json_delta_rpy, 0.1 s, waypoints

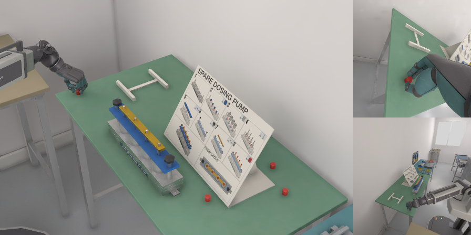R 541 288 23, 1 1 -100, 88 -48 1, 18, tips 15 31 122, 24 64 123, 7 63 123, -8 31 78, -18 32 70. Base. Camera 87 -1389 1220, 38 68 -63, 87 -49 -1

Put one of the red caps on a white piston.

{"arm": {"position": {"x": 0.0, "y": 0.0, "z": -5.7}, "rotation": {"roll": 0.2, "pitch": 0.3, "yaw": 0.7}, "grip": 0.00, "thumb": {"thumb_x": 0.4, "thumb_y": 6.8, "thumb_z": -1.8}, "index": {"index_x": -0.4, "index_y": -5.8, "index_z": -0.8}, "middle": {"middle_x": -0.5, "middle_y": -5.8, "middle_z": -1.5}, "ring": {"ring_x": 0.1, "ring_y": -0.5, "ring_z": -1.7}, "little": {"little_x": 1.0, "little_y": -0.6, "little_z": -0.7}}, "base": {"forward": -0.2, "left": -0.1, "turn_left": 0.0}}
